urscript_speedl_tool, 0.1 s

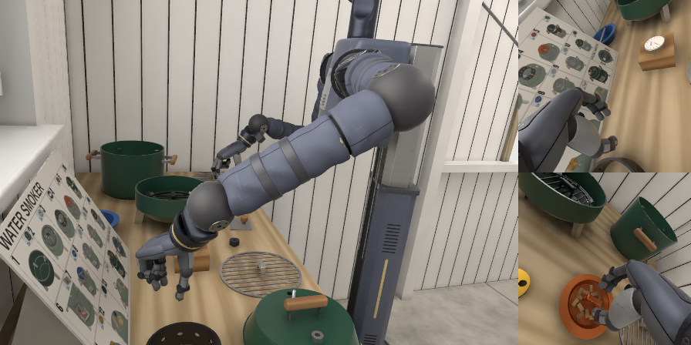R -78 435 1295, 0 100 0, -97 0 -26, 35, tips 15 22 124, 23 72 126, 7 72 125, -10 40 66, -21 39 60. L -127 415 594, 0 100 1, 81 0 -59, 35, tips 15 -21 124, 24 -72 125, 6 -72 125, -10 -40 66, -21 -39 60. Base. Camera 1251, 3 30 95, 100 -8 0

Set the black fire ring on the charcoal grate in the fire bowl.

speedl(in_tool([0.000, 0.000, 0.000, 0.00, 0.00, 0.00]), a=5) # right
rq_move(164) # right
set_thumb([0.000, 0.000, 0.000]) # right
set_index([0.000, 0.000, 0.000]) # right
set_middle([0.000, 0.000, 0.000]) # right
set_ring([0.000, 0.000, 0.000]) # right
set_little([0.000, 0.000, 0.000]) # right
speedl(in_tool([-0.101, 0.122, 0.035, -0.01, -0.02, 0.44]), a=5) # left
rq_move(161) # left
set_thumb([0.000, 0.000, 0.000]) # left
set_index([0.000, 0.000, 0.000]) # left
set_middle([0.000, 0.000, 0.000]) # left
set_ring([0.000, 0.000, 0.000]) # left
set_little([0.000, 0.000, 0.000]) # left
set_base([0.000, 0.000, 0.00])
